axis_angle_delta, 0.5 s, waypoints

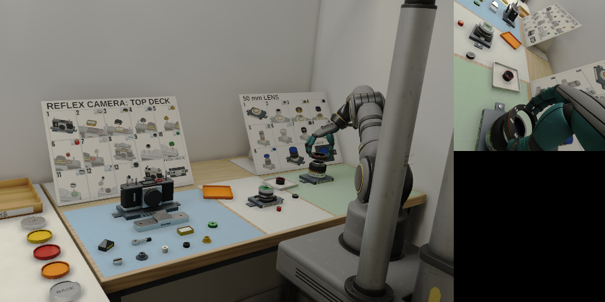R 514 -277 94, -1 0 -100, 60 80 0, 49, tips 13 9 105, 18 71 105, 3 71 105. Base. Camera -487 790 499, 80 -54 -28, -55 -84 6

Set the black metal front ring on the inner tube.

position: 0.3 -0.2 -0.4; rotation: -0.36 -0.90 0.23 0.4; gripper: 3.4; thumb: 0.2 2.3 -0.4; index: -0.1 -1.6 -0.2; middle: 0.0 -0.8 -0.1
